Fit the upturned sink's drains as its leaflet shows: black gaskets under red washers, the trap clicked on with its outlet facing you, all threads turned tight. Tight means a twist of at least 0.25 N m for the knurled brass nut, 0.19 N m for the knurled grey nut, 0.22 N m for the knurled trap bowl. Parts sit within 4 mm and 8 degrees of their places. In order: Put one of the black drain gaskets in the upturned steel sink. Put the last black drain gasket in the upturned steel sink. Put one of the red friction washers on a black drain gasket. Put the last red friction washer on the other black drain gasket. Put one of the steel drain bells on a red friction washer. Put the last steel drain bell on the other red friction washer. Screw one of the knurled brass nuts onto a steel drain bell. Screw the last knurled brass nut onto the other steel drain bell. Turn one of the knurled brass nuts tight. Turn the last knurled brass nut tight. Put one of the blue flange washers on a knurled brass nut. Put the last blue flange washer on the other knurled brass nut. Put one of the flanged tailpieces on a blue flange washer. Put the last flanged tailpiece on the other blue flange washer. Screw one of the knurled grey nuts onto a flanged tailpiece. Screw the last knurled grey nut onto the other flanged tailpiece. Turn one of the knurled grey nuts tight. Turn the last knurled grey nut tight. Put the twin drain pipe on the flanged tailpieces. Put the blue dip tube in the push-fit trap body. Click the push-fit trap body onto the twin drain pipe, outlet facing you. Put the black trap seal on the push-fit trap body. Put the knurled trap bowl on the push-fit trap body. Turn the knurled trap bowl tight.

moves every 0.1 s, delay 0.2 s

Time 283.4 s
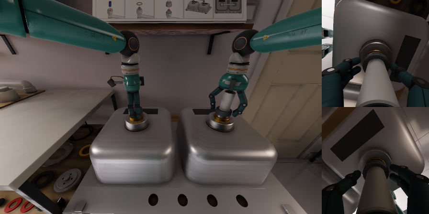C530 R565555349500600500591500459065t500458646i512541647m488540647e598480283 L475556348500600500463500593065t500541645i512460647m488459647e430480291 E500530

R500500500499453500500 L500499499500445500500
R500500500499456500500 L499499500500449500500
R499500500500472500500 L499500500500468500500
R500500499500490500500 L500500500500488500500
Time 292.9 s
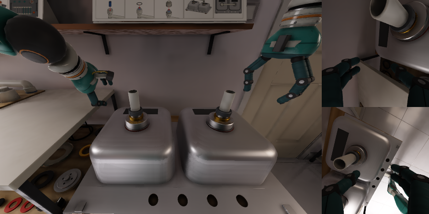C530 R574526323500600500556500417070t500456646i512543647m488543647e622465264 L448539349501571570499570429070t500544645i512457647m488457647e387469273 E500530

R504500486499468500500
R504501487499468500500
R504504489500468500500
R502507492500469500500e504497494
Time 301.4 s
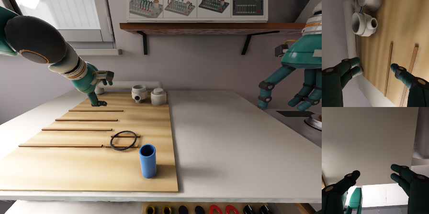C530 R577529314501600501600499498070t500456646i512543647m488543647e627464258 L448539349501571570499570429070t500544645i512457647m488457647e387469273 E500530

L502500526501500500500t500493500i500505500m500505500
L503500539502500500500t500497500i500503500m500503500
L504500547t500494500i500505500m500505500
L505499550502500500500t500486498i500511499m500511499
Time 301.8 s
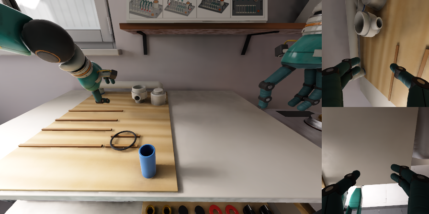C530 R577529314501600501600499498070t500456646i512543647m488543647e627464259 L448539359501570571499571430063t500540645i512460647m488460647e392470276 E500530

L504499550502499500500t500496500i500503500m500503500
L504500549502499500500t500503500i500499500m500499500
L504500547502500500500
L503500537502500500500
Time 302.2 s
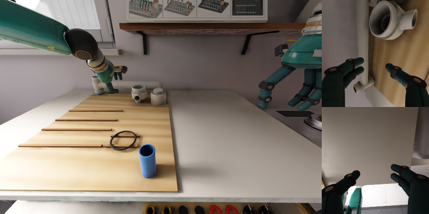C530 R577529314501600501600499498070t500456646i512543647m488543647e627464259 L450539379500569572500572431050t500532645i512466646m488466646e402472282 E500530

L502499526502500500500
L501500513
hold
L499500500
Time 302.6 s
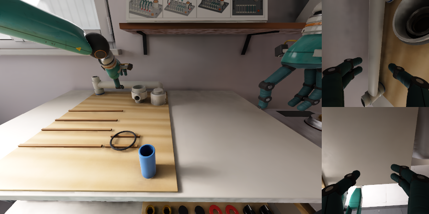C530 R577529314501600501600499498070t500456646i512543647m488543647e627464258 L451538393500567574500574433059t500538645i512462646m488462646e415475288 E500530

hold
hold
hold
L501506506
L501512512
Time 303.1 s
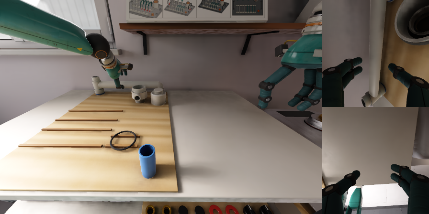C530 R577529314501600501600499498070t500456646i512543647m488543647e627464258 L451538394500567574500574433059t500538645i512462646m488462646e416476289 E500530

L502515514
L501513514
L501511513
L500510512
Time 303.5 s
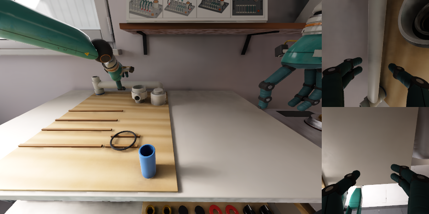C530 R577529314501600500600499498070t500456646i512543647m488543647e627464258 L452543398500567574500574433059t500539645i512462646m488462646e422479290 E500530

L501509512
L500510509
hold
L499503501
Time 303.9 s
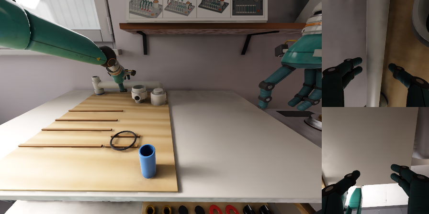C530 R577529314501600501600499498070t500456646i512543647m488543647e627464259 L452547404501567574500574433059t500539645i512462646m488462646e435485291 E500530

hold
L500500500499500500500
hold
hold
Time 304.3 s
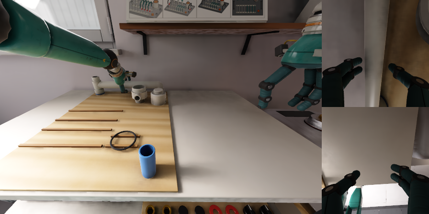C530 R577529314501600501600499498070t500456646i512543647m488543647e627464259 L452549405500567575500575433059t500539645i512462646m488462646e443488290 E500530

Lt500496500i500504500m500504500
Lt500495500i500505500m500505500
Li500505500m500505500
L500500500t500495500i500505500m500505500
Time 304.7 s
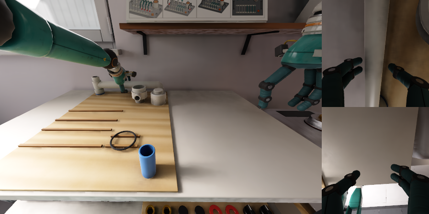C530 R577529314501600501600499498070t500456646i512543647m488543647e627464259 L452548405500567574500574433056t500537645i512464646m488464646e444488290 E500530

Lt500496500i500505500m500505500
Lt500496500i500505500m500505500
Lt500496500i500505500m500505500
Lt500496500i500499500m500499500
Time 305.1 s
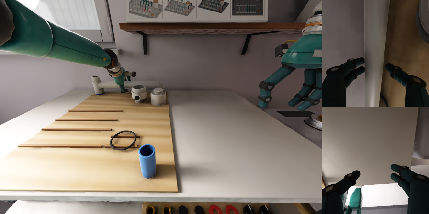C530 R577529314501600501600499498070t500456646i512543647m488543647e627464259 L452548405500567574500574433045t500532645i512469647m488469647e444488290 E500530

Lt500496500
Lt500496500
Lt500496500
Lt500496500
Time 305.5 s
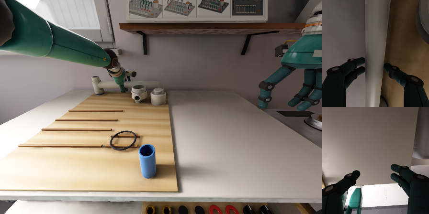C530 R577529314501600500600499498070t500456646i512543647m488543647e627464259 L452549405500567574500574433041t500527645i512469647m488469647e444487290 E500530

Lt500499500i500501500m500501500
Lt500487496i500512498m500512498
Lt500474489i500522494m500522494
Lt500465482i500529490m500529490
Lt500466482
Lt500465481i500528490m500528490
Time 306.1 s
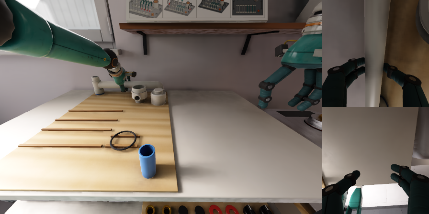C530 R577529314501600501600499498070t500456646i512543647m488543647e627464258 L452549405500567574500574433034t500523645i512472646m488472646e444488290 E500530

Lt500466482
Lm500529490
hold
L500497500
L501487500
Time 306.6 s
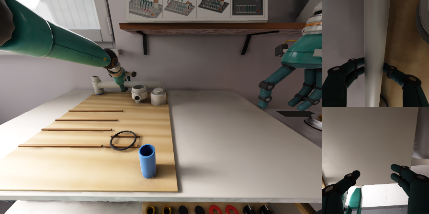C530 R577529314501600501600499498070t500456646i512543647m488543647e627464258 L452549405500567574500574433033t500522644i512472646m488471646e444488290 E500530

L500476498501500500500
L501470494e462470503
L506469489
L515472478
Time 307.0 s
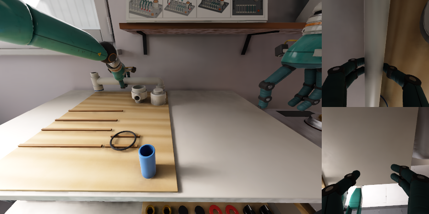C530 R577529314501600501600499498070t500456646i512543647m488543647e627464258 L452542404500567575500575433033t500522644i512472646m488472646e435483291 E500530

L522478468
L527482462
L530485459
L532487458
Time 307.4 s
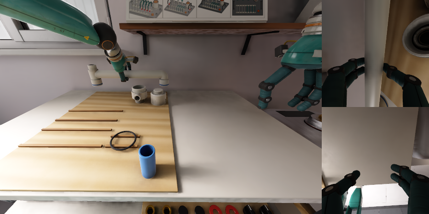C530 R577530314501600500600499498070t500456646i512543647m488543647e627464258 L459531393500567574500574433033t500522644i512472646m488471646e421469291 E500530

L532487458
L532487458
L532487458500500500500
L532488457
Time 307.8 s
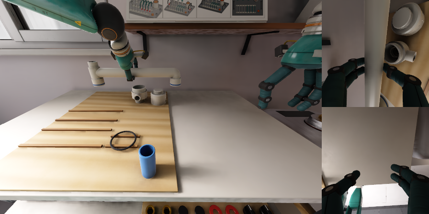C530 R577529314501600500600499498070t500456646i512543647m488543647e627464258 L472525375500567574500574433033t500522644i512472646m488471646e415463289 E500530

L532488457
L532488458
L532487458
L531487458
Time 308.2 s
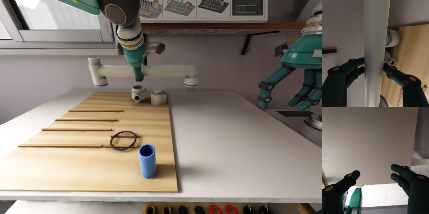C530 R577529314501600500600499498070t500456646i512543647m488543647e627464258 L486519354500567575500575433033t500522644i512472646m488471646e418458290 E500530

L529488460
L523491468e520490504
L516494477e516490502
L509497488e509495501
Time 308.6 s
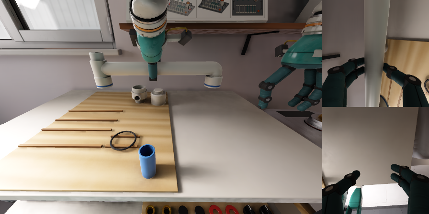C530 R577529314501600501600499498070t500456646i512543647m488543647e627464259 L498514337500567574499574433033t500522644i512472646m488472646e426454292 E500530

L504498496500500499500e503498500
hold
hold
hold
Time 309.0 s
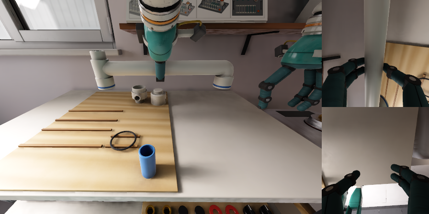C530 R577530314501600500600499498070t500456646i512543647m488543647e627464258 L500513334500567574500574433033t500522644i512472646m488472646e429453292 E500530

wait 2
B500498500
B500496500
B500494500
B500493500
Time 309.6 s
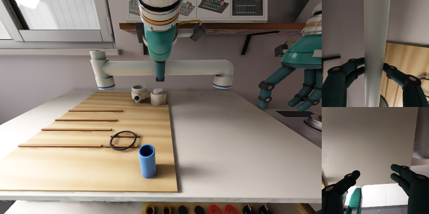C530 R577529314501600501600499498070t500456646i512543647m488543647e627464258 L500513334500567574500574433033t500522644i512472646m488471646e429453292 E500530

B500491500
B500490500
B500488500
B499487500
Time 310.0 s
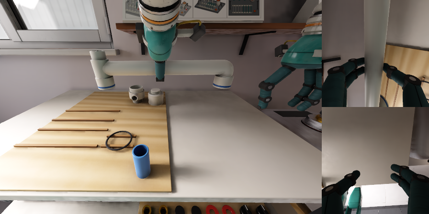C530 R577529314501600501600499498070t500456646i512543647m488543647e627464258 L500513334500567574500574433033t500522644i512472646m488471646e428453292 E500530

B499485500
B500483500
B500482500
B500481500
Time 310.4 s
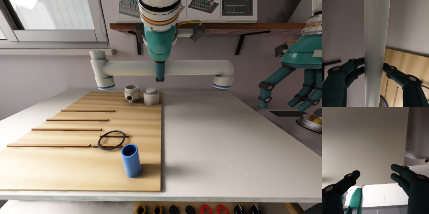C530 R577529314501600501600499498070t500456646i512543647m488543647e627464259 L500513334500567574500574433033t500522644i512472646m488471646e429453292 E500530

B500479500
B499477500
B499476500
B500475500
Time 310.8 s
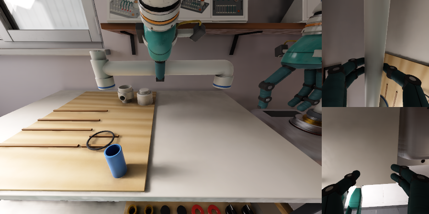C530 R577529314501600501600499498070t500456646i512543647m488543647e627464258 L500513334500567574500574433033t500522644i512472646m488471646e429453292 E500530

B500474500
B499473500
B499472500
L500499499 B500470500
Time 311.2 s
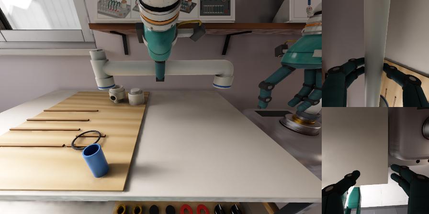C530 R577529314501600500600499498070t500456646i512543647m488543647e627464258 L500513334500567574500574433033t500522644i512472646m488471646e429453292 E500530

B500469500
B499468500
B499467500
B499466500
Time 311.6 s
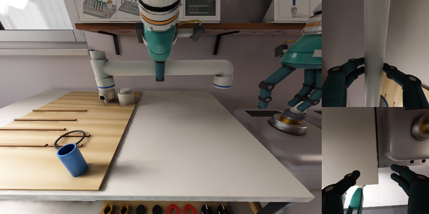C530 R577529314501600501600499498070t500456646i512543647m488543647e625464258 L500513334500567574500574433033t500522644i512472646m488471646e427453292 E500530

B499465500
B500464500
B500464500
B499463500
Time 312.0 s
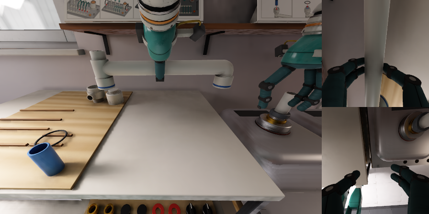C530 R577529314501600501600499498070t500456646i512543647m488543647e627464259 L500513334500567574500574433033t500522644i512472646m488472646e428453292 E500530

B499462500
B499462500
B499461500
B499460500
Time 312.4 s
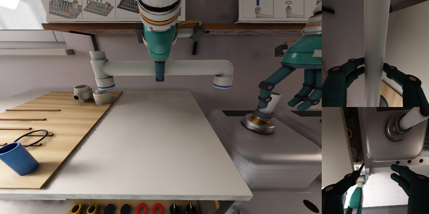C530 R577529314501600501600499498070t500456646i512543647m488543647e625464259 L500513334500567574500574433033t500522644i512472646m488471646e426453292 E500530

B500460500
B500460500
B499460500
B499460500
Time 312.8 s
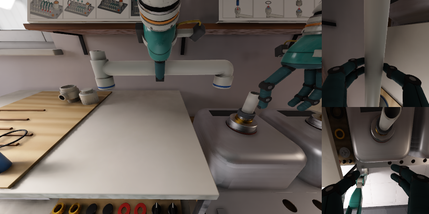C530 R577529314501600501600499498070t500456646i512543647m488543647e625464259 L500513334500567574500574433033t500522644i512472646m488471646e426453292 E500530

Lt500467483i500529489 B499459500
B499459499
B499459499
B500459500
